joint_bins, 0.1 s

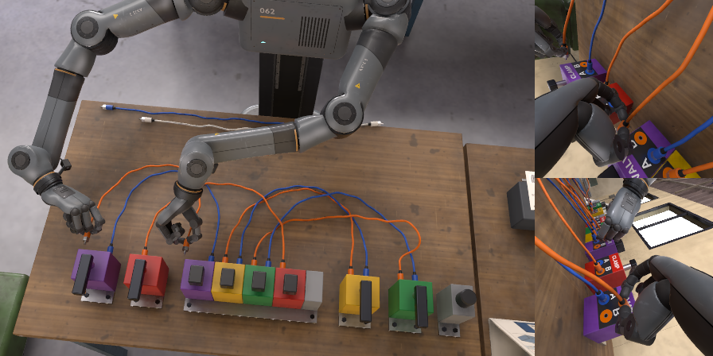R joints 33 75 -56 59 1 59 35, 648 -438 86, 68 27 -68, 16 86 49, 1, tips 16 33 107, 25 56 109, 6 45 63, -14 43 56. L joints 74 -1 -70 63 30 -64 -18, 645 -205 78, 68 37 -63, -17 92 36, 1, tips 17 -33 108, 25 -56 109, 6 -45 63, -14 -43 56. Torso joints 627. Base. Camera 992 -3 1234, -43 -2 -90, -10 99 2

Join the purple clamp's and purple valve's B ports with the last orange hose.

130 131 126 131 129 127 130 1 128 128 128 128 128 128 128 128 128 128 128 128 130 129 131 130 129 125 127 0 128 128 128 128 128 128 128 128 128 128 128 128 122 128 128 128
